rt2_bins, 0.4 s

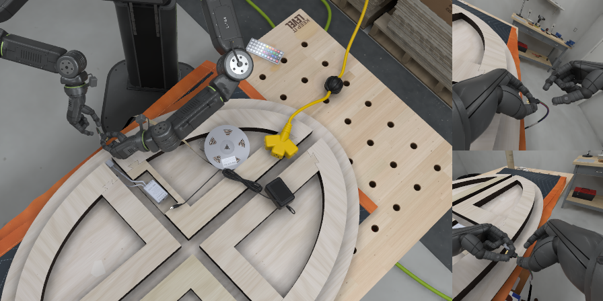R 514 -73 118, 23 58 -78, 83 -54 -16, 11, tips 12 23 105, 13 55 105, 5 37 62, -9 34 56, -18 33 50. L 532 -37 94, -55 -71 -44, -83 54 16, 4, tips 13 -28 104, 14 -51 105, 5 -38 53, -9 -35 47, -18 -35 43. Camera 1195 257 1643, -39 4 -92, -5 100 6

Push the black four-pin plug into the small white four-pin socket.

0 131 135 118 138 132 120 238 128 130 128 129 126 127 128 128 129 128 129 128 128 128 128 128 128 128 128 128 128 255 128 128 128 128 128 128 128 128 128 128 128 128 128 128 128
